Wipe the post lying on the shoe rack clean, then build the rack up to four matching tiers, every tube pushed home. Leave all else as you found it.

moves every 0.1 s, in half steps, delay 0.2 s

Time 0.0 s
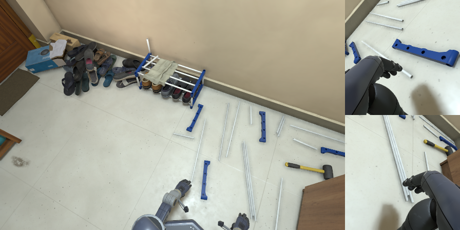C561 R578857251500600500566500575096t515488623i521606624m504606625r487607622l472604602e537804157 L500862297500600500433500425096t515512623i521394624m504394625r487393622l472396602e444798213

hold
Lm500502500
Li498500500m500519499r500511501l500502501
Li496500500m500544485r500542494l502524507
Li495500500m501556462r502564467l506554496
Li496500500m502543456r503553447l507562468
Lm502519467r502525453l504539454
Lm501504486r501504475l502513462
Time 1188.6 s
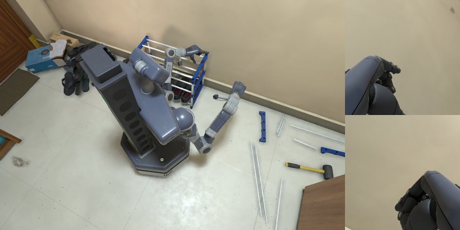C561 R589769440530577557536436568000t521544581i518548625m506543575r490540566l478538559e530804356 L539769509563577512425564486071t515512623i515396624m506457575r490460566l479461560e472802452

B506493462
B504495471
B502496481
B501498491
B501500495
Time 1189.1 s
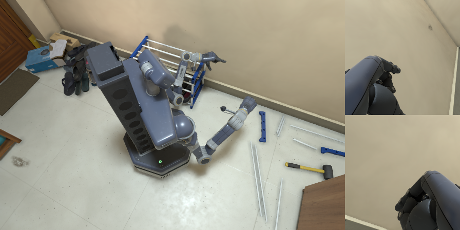C561 R601769414539577551547436561000t521544581i518548625m506543575r490540566l478538559e529804342 L563769490564577501423564499071t515512623i515396624m506457575r490460566l479461560e487802446

B503501489
B506500478
B508500468
B510500459
B512500450
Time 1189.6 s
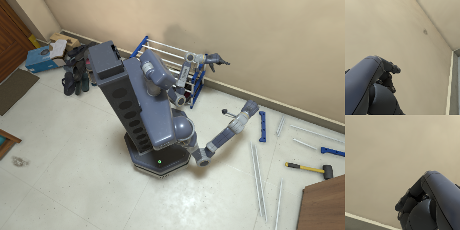C561 R603769407542577549550436558000t521544581i518548625m506543575r490540566l478538559e527804338 L569769485564576497424564503071t515512623i515396624m506457575r490460566l479461560e492802445

B514500442
B515500436
B517500430
B518500426
B518500423
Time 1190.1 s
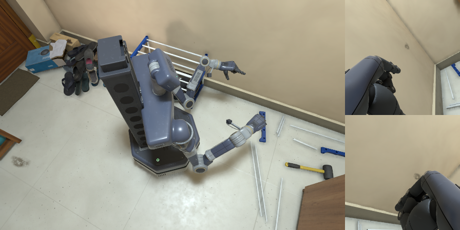C561 R610769380550577539561436547000t521544581i518548625m506543575r490540566l478538559e522804328 L592769464562577485426564518071t515512623i515396624m506457575r490460566l479461560e508802439

B518499422
B519499422
B519500423
B518500425
B517500429
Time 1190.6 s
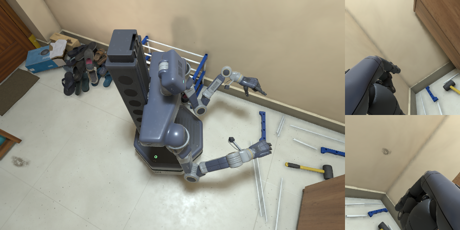C561 R610769339560577523572436527000t521544581i518548625m506543575r490540566l478538559e511804315 L617769424555577467434564539071t515512623i515396624m506457575r490460566l479461560e530802425

B516500434
B514500440
B512500447
B511500455
B509500464
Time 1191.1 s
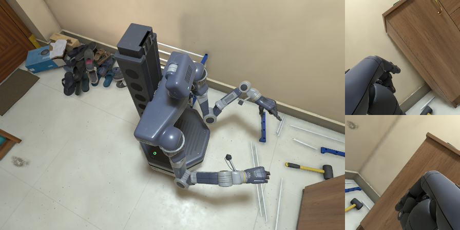C561 R600769304564577507577436508000t521544581i518548625m506543575r490540566l478538559e498804307 L629769384545577454447564555071t515512623i515396624m506457575r490460566l479461560e545802408

B506500474
B504500484
B502500493
B506503499
B516509500
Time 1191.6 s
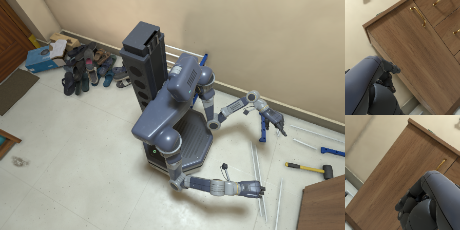C561 R592769289564577499577436498000t521544581i518548625m506543575r490540566l478538559e491804304 L631769364539577449454564561071t515512623i515396624m506457575r490460566l479461560e551802399

B528516500
B538522500
B545526500
B550528500
B553529499
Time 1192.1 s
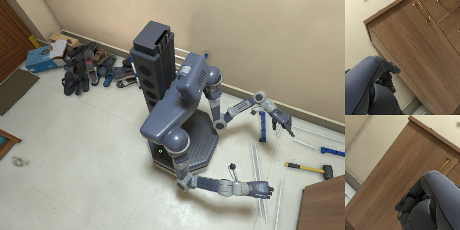C561 R605769289564577498577436498000t521544581i518548625m506543575r490540566l478538559e504804304 L644769364539577449454564561071t515512623i515396624m506457575r490460566l479461560e564802399

B554529499
B551528500
B545526500
B537522500
B528516500
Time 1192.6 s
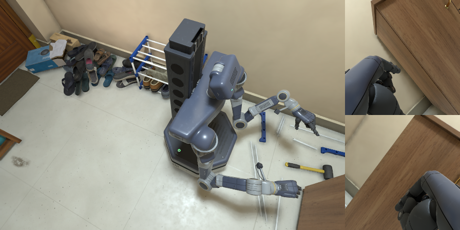C561 R637769289564577498577436498000t521544581i518548625m506543575r490540566l478538559e536804305 L677769365538577448454564562071t515512623i515396624m506457575r490460566l479461560e596802400

B518509500
hold
hold
hold
hold
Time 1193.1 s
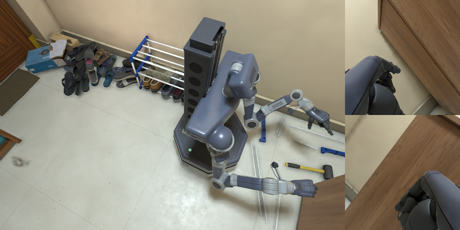C561 R653769290564577498577436498000t521544581i518548625m506543575r490540566l478538559e551804305 L692769365538577448454564562071t515512623i515396624m506457575r490460566l479461560e612802400

hold
hold
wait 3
L500500503t500498501i500501500
L500512510501498502500t500486501i499509501
L502528519504496505500t501483500i500512501
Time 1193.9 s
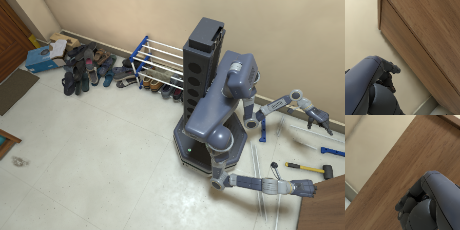C561 R652769290564577498577436498000t521544581i518548625m506543575r490540566l478538559e551804306 L692769365538577448454564562071t515512623i515396624m506457575r490460566l479461560e611802400

L504550532506494508500i500509500
L505570544509494508500t500491493
L507582552510492510500t500489486i500506490
L507584555508490511500t500490484i500509485
L507586555510490513500t501489488i501510483
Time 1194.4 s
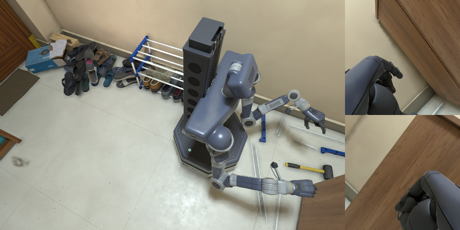C561 R652769290564577498577436498000t521544581i518548625m506543575r490540566l478538559e551804305 L692780372536581453449559563046t516494622i515410626m506457575r490460566l479461560e607805406

L508586554511490512500t501488494i501510489
L508586554511492512500t501493498i502511495
L508586557511492512500i501509499
L508588557511490512500
L508586554511490512500e486504511
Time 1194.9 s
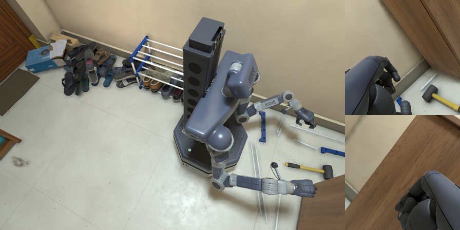C561 R652769290564577498577436498000t521544581i518548625m506543575r490540566l478538559e551804305 L694804388530588464437547563020t517477606i516426608m506457575r490460566l479461560e600809415

L508586554511490512500e492502503
L507586552511490512500
L507586555510490513500t499503500i500502499l500500499
L508586557511490512500t500498499i501506498m500500498r500499499l500500498
L508586554511490512500t500499500i500500501m500499500r500499500l500500499
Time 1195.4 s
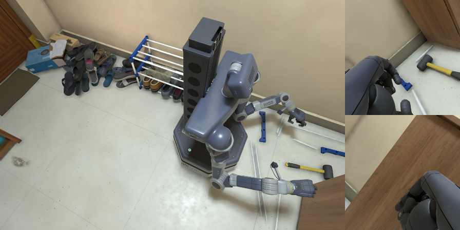C561 R652769290564577498577436498000t521544581i518548625m506543575r490540566l478538559e551804305 L696829403522595476427532560018t517477606i517431608m506457575r490460566l479461560e596810418

L508586554511490512500t501497500i500499501r500500501
L508586554511492512500m500500501l500500501
L508586554511492512500
L508586554510490510500
L508586554510490510500
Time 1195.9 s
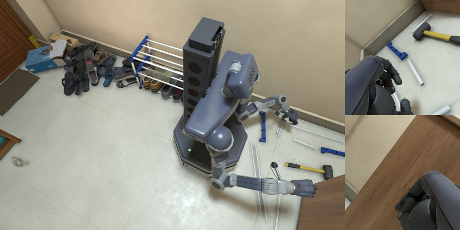C561 R652769290564577498577436498000t521544581i518548625m506543575r490540566l478538559e551804305 L698854419512598487419517556016t517475606i517432608m506456574r490460566l478461559e601810418

L508582554511490512500
L509574548510492510500
L507556535508494507500
L503536523506496505500e526490501
L501516512
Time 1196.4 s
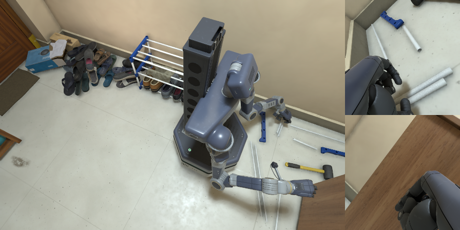C561 R652769290564577498577436498000t521544581i518548625m506543575r490540566l478538559e551804305 L701877434502600497413504550015t517475606i517432608m506457574r490460566l478461560e613807418

hold
hold
hold
hold
hold
hold
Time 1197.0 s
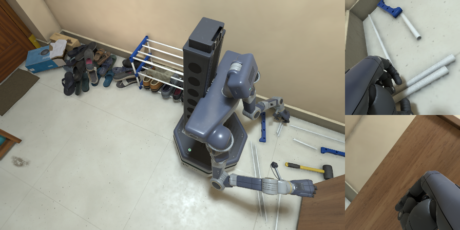C561 R652769290564577498577436498000t521544581i518548625m506543575r490540566l478538559e551804305 L701882437500600500412500548015t517475606i517432608m506457574r490460566l478461560e617806418

L499498498
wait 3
L506498491
L513498480
L519498468502502499500
L521498461502504499500
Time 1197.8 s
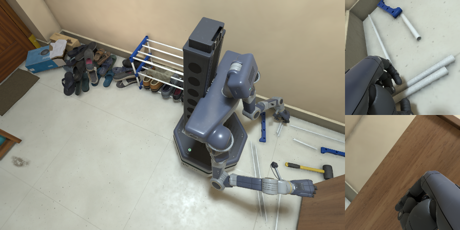C561 R652769290564577498577436498000t521544581i518548625m506543575r490540566l478538559e551804305 L701882436500600499412500548015t517475606i517432608m506457574r490460566l478461560e617806418

L519498466500504500500
L513498478
L506500488
hold
hold
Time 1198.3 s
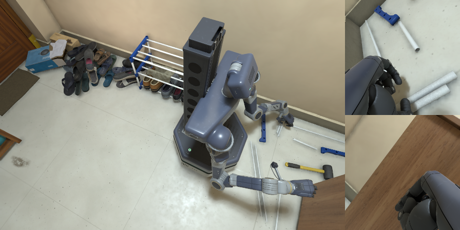C561 R652769290564577498577436498000t521544581i518548625m506543575r490540566l478538559e551804305 L706882428500600500414500550015t517475606i517432608m506457574r490460566l478461560e619804416

hold
L502512496
L504528492
L506542488
L506550488
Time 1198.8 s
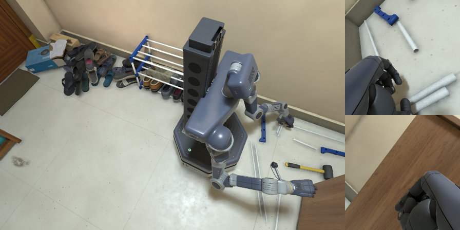C561 R652769290564577498577436498000t521544581i518548625m506543575r490540566l478538559e551804305 L707884427500600500414500550015t517475606i517432608m506457574r490460566l478461560e620804416

L502544493
L503530500
L504520505
L500522507t499501502
L498524511500502500500
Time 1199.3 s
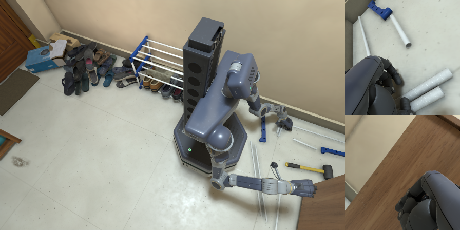C561 R652769290564577498577436498000t521544581i518548625m506543575r490540566l478538559e551804305 L709894425500600500413500550014t519473604i517432608m506457574r490460566l478461560e628800421

L498526514t496502504
L495526514t494504505
L492526513t493505506
Lt492505506
Lt493500505i500504500
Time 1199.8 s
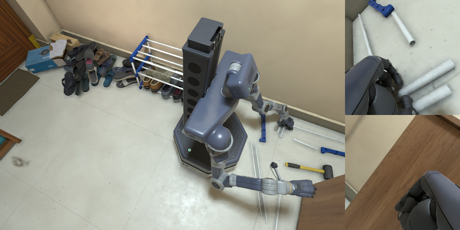C561 R652769290564577498577436497000t521544581i518548625m506543575r490540566l478538559e551804306 L711895427499600500413499550013t522472603i517432608m506457574r490460566l478461560e632798424

Lt495498504i500505500
Lt497498503
Lt497498503i501505500
Li501505500
Li501505500
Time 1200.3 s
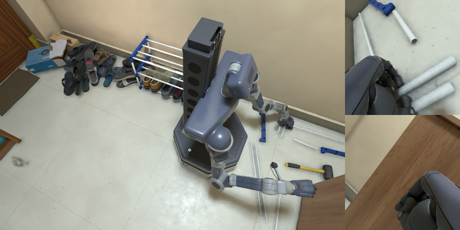C561 R652769290564577498577436498000t521544581i518548625m506543575r490540566l478538559e551804306 L711895428499600501413498550008t521470603i518436608m506457574r490460566l478461560e633798425

Lt497498504i501505500
Lt497498504i500505500
Lt497502504i500505500
Lt497501503i500505497r500500499
Lt498494500i502512492m500500498r500500497l501500498
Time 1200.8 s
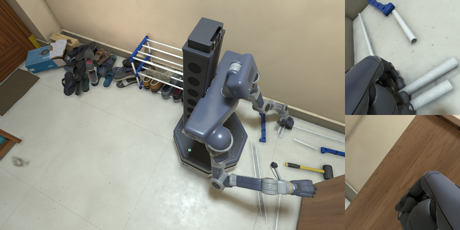C561 R652769290564577498577436498000t521544581i518548625m506543575r490540566l478538559e551804306 L711895428499600501413499550000t521464602i518441609m506457574r490460566l478461560e633798425

Lt499486496i504518486m500500497
Lt500486496i505520486r500500497l501500497
Lt501489498i504517489m500500497r500500497
Lt500493501i502513493m500500497r500500497l501500498
Lt500496502i502511495m500500497r500500497l500500498
